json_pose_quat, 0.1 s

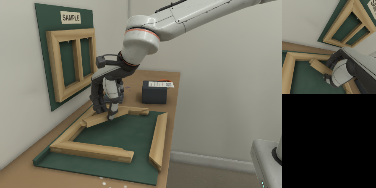R 686 122 861, 3 -1 -100, 88 -48 3, 24, tips 22 44 176, 34 90 177, 9 89 177, -14 58 81, -31 59 73. Base. Camera 399 649 1148, 29 -89 -35, -95 -31 2
{"arm": {"position": [0.686, 0.122, 0.861], "rotation": [0.012, 0.861, 0.509, 0.012], "gripper": 0.024, "thumb": [0.022, 0.044, 0.176], "index": [0.034, 0.090, 0.177], "middle": [0.009, 0.089, 0.177], "ring": [-0.014, 0.058, 0.081], "little": [-0.031, 0.059, 0.073]}, "base": [0.000, 0.000, 0.000]}

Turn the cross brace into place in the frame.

{"arm": {"position": [0.677, 0.124, 0.860], "rotation": [0.016, 0.939, 0.344, 0.003], "gripper": 0.010, "thumb": [0.023, 0.064, 0.170], "index": [0.033, 0.080, 0.175], "middle": [0.009, 0.079, 0.174], "ring": [-0.014, 0.060, 0.080], "little": [-0.031, 0.059, 0.072]}}
